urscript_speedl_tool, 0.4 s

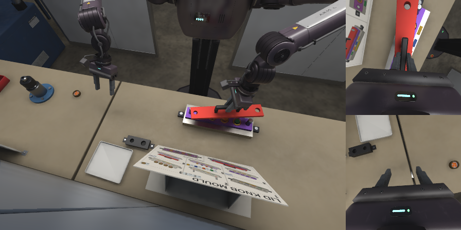R -337 623 468, -20 87 -46, -91 0 41, 70. L 201 615 358, -22 98 0, -2 0 100, 16. Base. Camera 767, -4 88 47, 100 4 0

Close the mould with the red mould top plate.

speedl(in_tool([0.000, 0.000, 0.000, 0.00, 0.00, 0.00]), a=5) # right
rq_move(94) # right
speedl(in_tool([0.034, 0.005, 0.021, -0.14, 0.00, 0.53]), a=5) # left
rq_move(235) # left
set_base([0.000, 0.000, 0.000])
